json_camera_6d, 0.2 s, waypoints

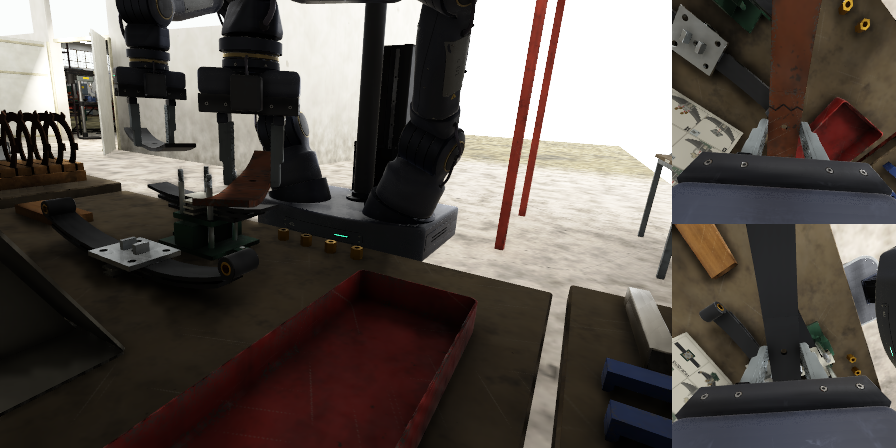R -335 -156 742, -6 96 28, 81 -12 57, 45. L -102 -59 493, -5 96 28, 100 3 6, 45. Base. Camera 258, 5 -96 -28
{"right": {"position": [-0.335, -0.156, 0.742], "rotation": [-0.580, -0.257, 0.773, 0.813, -0.116, 0.571], "gripper": 0.045}, "left": {"position": [-0.102, -0.059, 0.493], "rotation": [-0.050, -0.285, 0.957, 0.998, 0.031, 0.061], "gripper": 0.045}, "base": [0.000, 0.000, 0.000]}

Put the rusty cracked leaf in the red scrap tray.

{"right": {"position": [-0.273, -0.147, 0.722], "rotation": [-0.751, -0.218, 0.623, 0.658, -0.177, 0.732], "gripper": 0.034}, "left": {"position": [-0.069, -0.025, 0.440], "rotation": [0.153, -0.265, 0.952, 0.987, 0.090, -0.133], "gripper": 0.034}, "base": [0.000, 0.000, 0.000]}
